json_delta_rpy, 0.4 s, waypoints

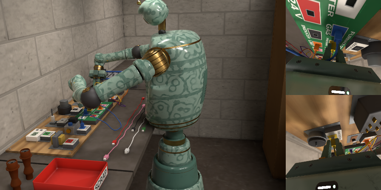R 568 -347 65, 1 57 -82, -100 2 0, 15. L 484 7 58, 1 -57 -82, 100 -1 1, 15. Base. Camera -165 1532 641, 20 -93 -31, -98 -20 -4

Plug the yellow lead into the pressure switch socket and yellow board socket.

{"right": {"position": {"x": -0.2, "y": 2.0, "z": -7.1}, "rotation": {"roll": -0.1, "pitch": -0.1, "yaw": 0.0}, "grip": 0.00}, "left": {"position": {"x": 0.2, "y": -1.4, "z": 0.4}, "rotation": {"roll": -0.3, "pitch": 0.0, "yaw": 0.1}, "grip": 0.00}}
